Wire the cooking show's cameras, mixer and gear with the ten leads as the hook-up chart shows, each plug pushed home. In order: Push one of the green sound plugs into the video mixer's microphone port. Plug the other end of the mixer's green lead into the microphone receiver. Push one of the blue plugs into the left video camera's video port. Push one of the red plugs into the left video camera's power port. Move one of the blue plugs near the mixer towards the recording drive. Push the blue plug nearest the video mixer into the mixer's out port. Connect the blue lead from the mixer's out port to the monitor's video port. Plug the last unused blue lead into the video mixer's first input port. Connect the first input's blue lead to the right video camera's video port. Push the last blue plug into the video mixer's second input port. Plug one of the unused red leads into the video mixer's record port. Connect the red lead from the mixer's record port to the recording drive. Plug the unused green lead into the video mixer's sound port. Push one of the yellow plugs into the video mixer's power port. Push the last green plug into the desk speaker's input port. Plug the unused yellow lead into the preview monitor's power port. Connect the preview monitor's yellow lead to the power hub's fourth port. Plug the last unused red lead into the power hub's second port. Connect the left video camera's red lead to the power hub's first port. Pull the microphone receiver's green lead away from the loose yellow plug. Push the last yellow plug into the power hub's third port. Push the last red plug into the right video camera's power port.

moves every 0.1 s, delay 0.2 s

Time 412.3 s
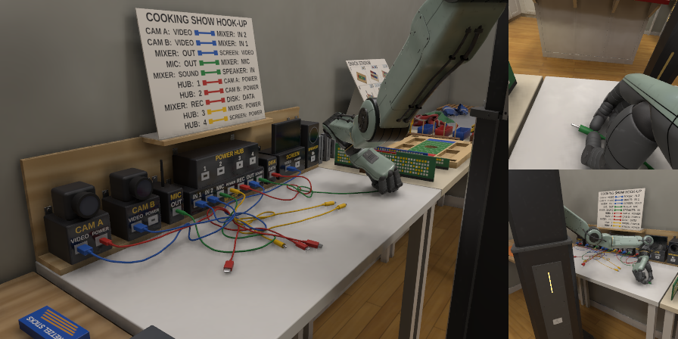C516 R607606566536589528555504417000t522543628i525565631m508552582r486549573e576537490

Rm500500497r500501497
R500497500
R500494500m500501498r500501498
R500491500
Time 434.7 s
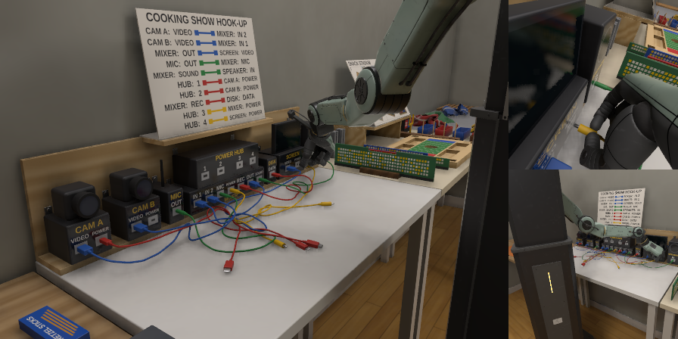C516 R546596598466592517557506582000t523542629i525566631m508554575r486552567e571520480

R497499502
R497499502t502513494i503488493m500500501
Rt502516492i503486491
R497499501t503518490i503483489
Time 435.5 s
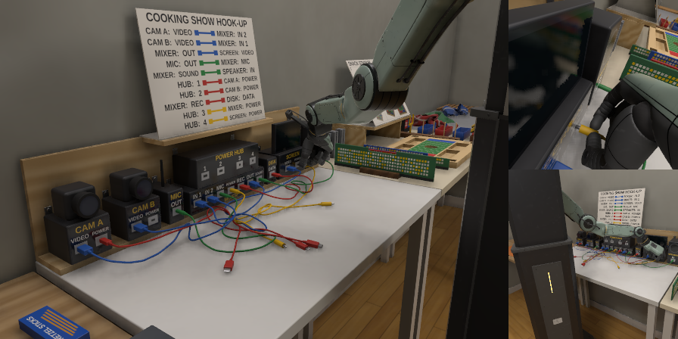C516 R545596599467593517557505582000t521543628i525567631m508554576r486552567e570518482

hold
hold
R497499501
R495499503
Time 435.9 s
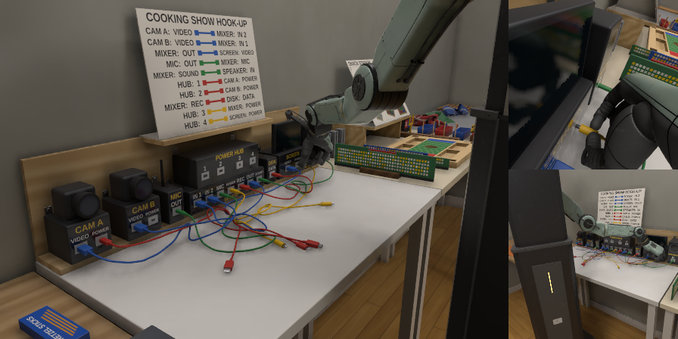C516 R545596599467593517557505582000t522543628i525567631m508554576r486552567e570518482

R493499504
R491498505
R490498506
R490497506
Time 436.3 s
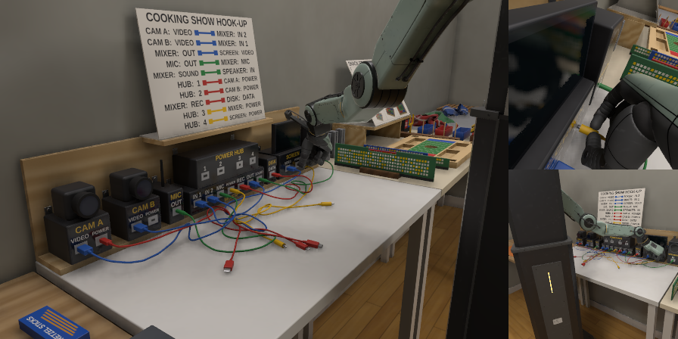C516 R544596599467593516557506582000t522543628i525567631m508554576r486552567e569517483

R490496505t505522487
hold
hold
R494498503501499500500
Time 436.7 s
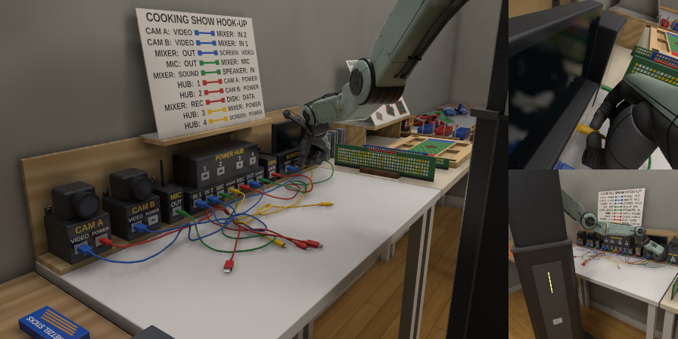C516 R543596600467593517557506582000t521543628i525567631m508554576r486552567e568516484

hold
hold
R494498502t504517491i504483489
R495498502t501506497i501494497
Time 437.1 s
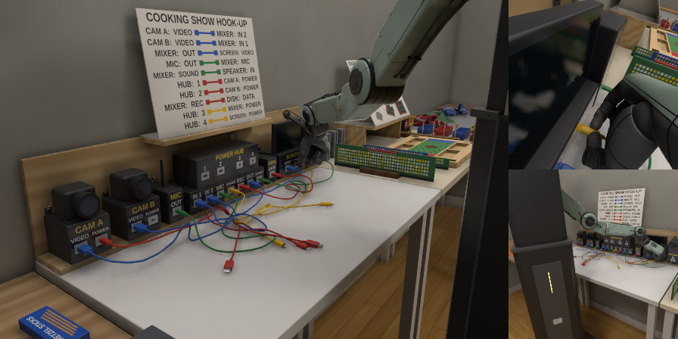C516 R543596600467593517557505582000t521543628i525567631m508554576r486552567e568516484

R496499501t500499500i500500501
R498499501i500501500
R499500500t501499500
R501500499t501499500i500501499
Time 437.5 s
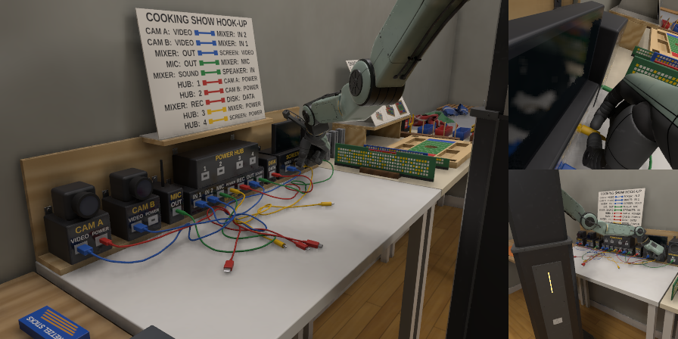C516 R543595600467593517556505583000t520542628i524567632m508554576r486552567e568516484

R503495498t500496500i499503500
R506490496t500493500i499509499m500499504r500499504
R511486491t501495500i499507499m500499507r500497507
R516484485499499498500t501499500m500500507r500497508
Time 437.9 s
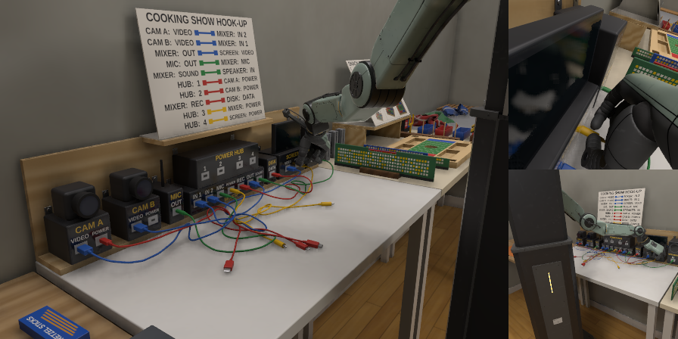C516 R543594600467593517556505583003t521540628i524570631m508554576r486552567e569517483

R518484476497495492500m499500507r500498508
R518486469494491487500m499500506
R517489464493488483500m500499505r500500504
R516490462493487480500m500500502
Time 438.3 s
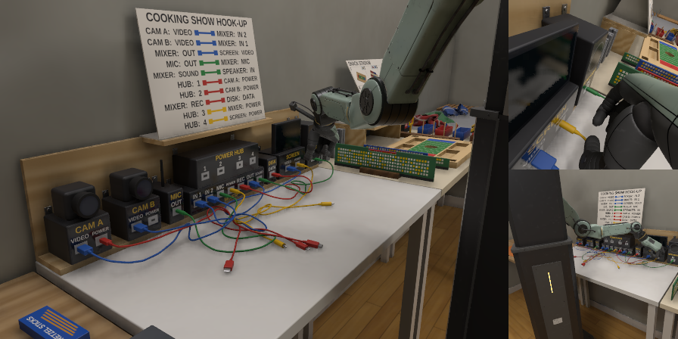C516 R551587591474596513552503585008t522537628i524576630m508553585r486548577e572525474

R511494462492486479500m500500502
R505498463492484480500
R501501465493483480500
R500503466495484480500
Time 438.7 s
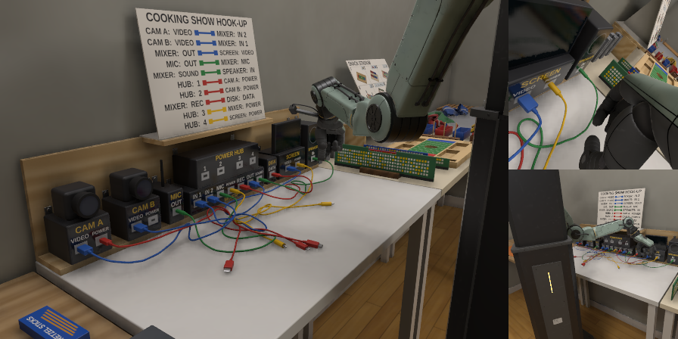C516 R558584574501600500534499594008t522538628i524576630m508552589r486548579e573532463

R499503466496484480500
R498503465497483480500
R497504466498484481500
R496507467499485481500
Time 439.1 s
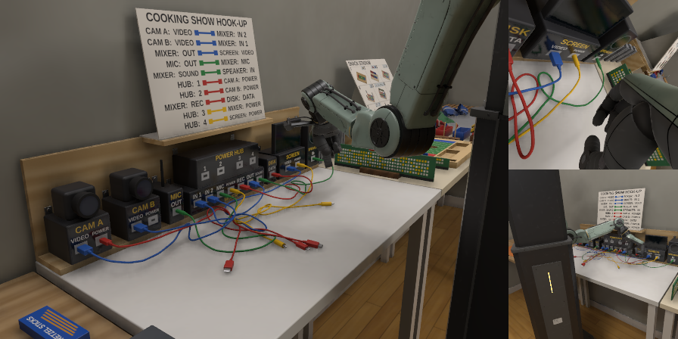C516 R559584559532595498509499600008t522538628i524576630m508552589r486548580e573537451

R492512470501485482500i500499500
R488516473502486484500
R486518474503486485500
R486519474503486486500
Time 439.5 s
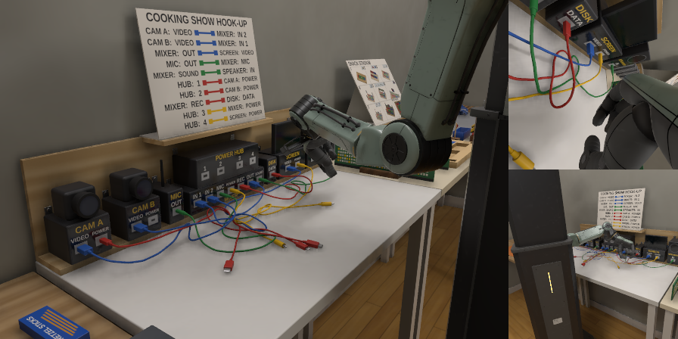C516 R557588545556582509485499599008t522537628i524576630m508552589r486548580e574541437

R486519474504487486500
R486518476505487487500
R489515480505490490500
R492510486503493493500
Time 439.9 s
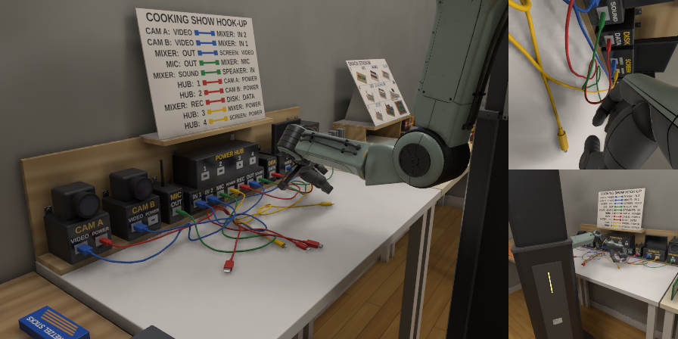C516 R551595535569567527465499594007t522538628i524575630m508552589r486548580e578543426

R496505493501496496500
hold
hold
R500500500
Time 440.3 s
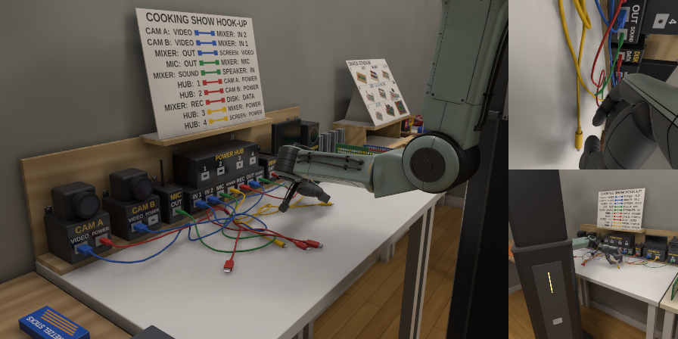C516 R548598530572559536456499590007t522538628i524575630m508552589r486548580e580543422

R501500500t501498500i500501500
R504503502500503500500
R507506503501506500500i500501500
R508508504501508501500
R508510504500507501500
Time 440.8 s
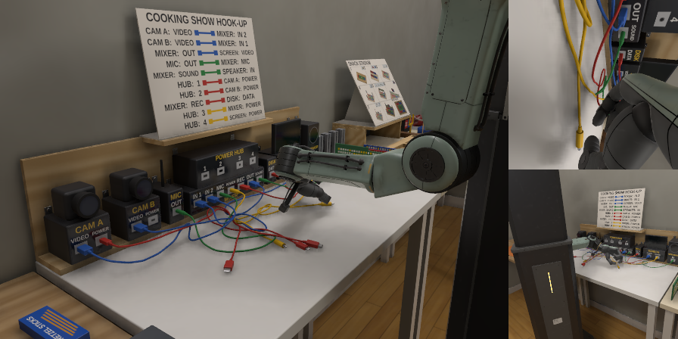C516 R549599530573559535458499591009t522536628i524576630m508553589r486548580e580543422

R505509502500504500500
R501506500
hold
R500501500
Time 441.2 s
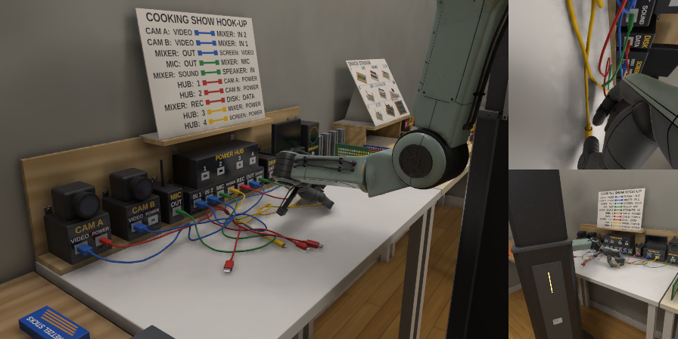C516 R552603531576559528467498594010t523536628i524576630m508553590r486548580e577543426

hold
hold
Rt500501500i500498500
Rt500504500i501495500
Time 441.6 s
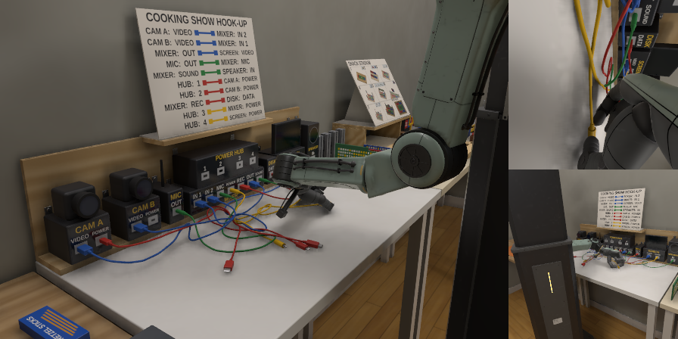C516 R552604531576559528467498594010t523536628i524576630m508553590r486548580e577543426

hold
Ri500495500
Rt500502500i500495500
Ri500495500
Rt500502500i501495500
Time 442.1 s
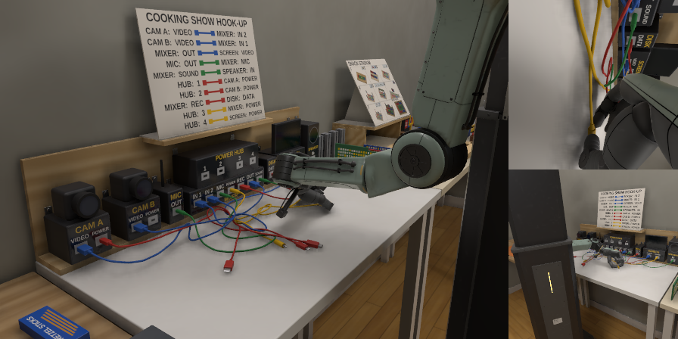C516 R552604531576559528467498594004t523539628i524572631m508553590r486548580e577543426

Rt500499500i500499500
Rt500507497i501493496m500500498r500500498
Rt502515492i503487491m500500496r500500496
Rt503520489i504483488
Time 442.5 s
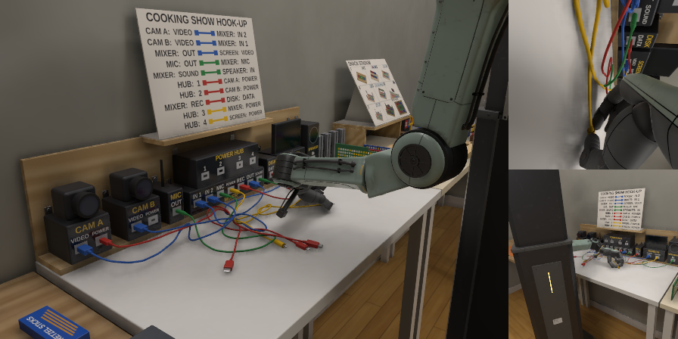C516 R552604531576559528467498594001t523540629i525568631m508553589r486548580e577543426

Rt503517491i502485491m500500496r500500496
Rt503519490i501483489m500500496r500500497
Rt503516492i502486492m500500496r500500497
Rt502511495i502490495m500500496r500501497
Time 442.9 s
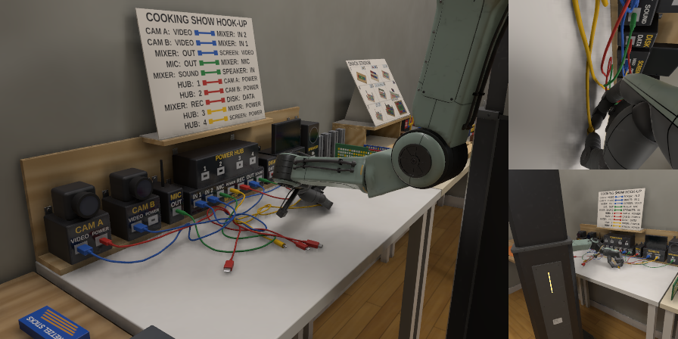C516 R552604531576559528467498594000t522542628i526566630m508553585r486548575e577543426

Rm500500496r500501497
R500499500r500501497
R500496500m500500497r500501497
R500492500
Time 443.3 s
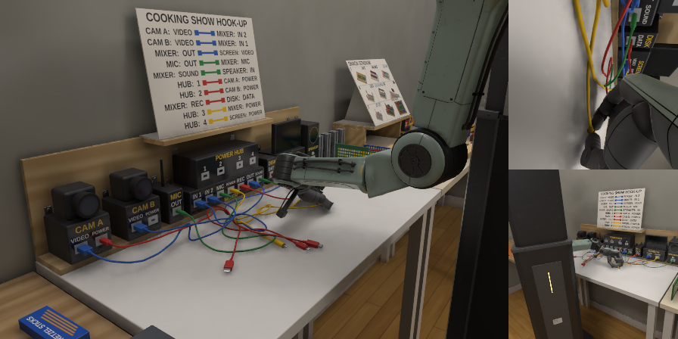C516 R552604531576559528467498594000t522542628i525566630m508553580r486549571e577543426

R500489499m500501498r500501498
R500488499
R500493500
R500498500
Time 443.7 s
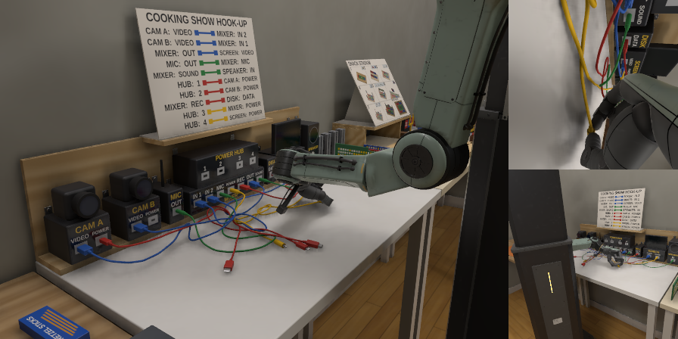C516 R552601531576559528467498594000t522542628i525566630m508553577r486550568e577543425

hold
hold
R500495500500494500500
R500490500500488500500
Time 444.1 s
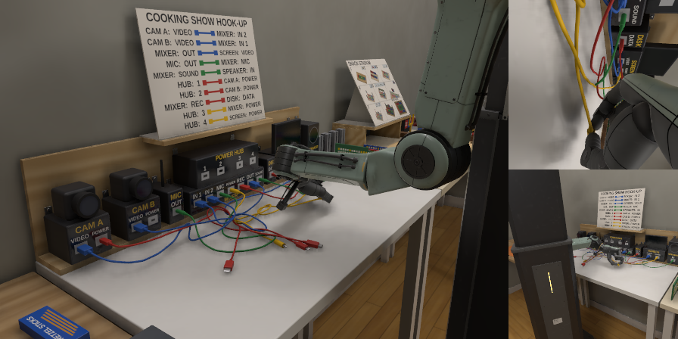C516 R552599531576559528467498594000t522542628i525566630m508554576r486551567e578543425

R499486500500482500500t503513493i501489494r500501500
R497484500500476500500t504515492i502487493
R495485500500474500500t504518490i503485491
R493487501500475500500t504521488i504482489
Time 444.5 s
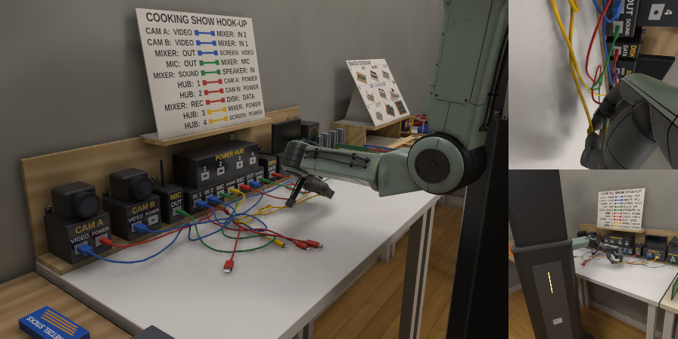C516 R552595532570559540451498587000t522541629i525566630m508554576r486551567e583544419

R493490501501478500500t503523486i504480486
R494492501501482500500t503524485i504479485
R495492501500485500500t504525485i505478485
R496493501500486500500
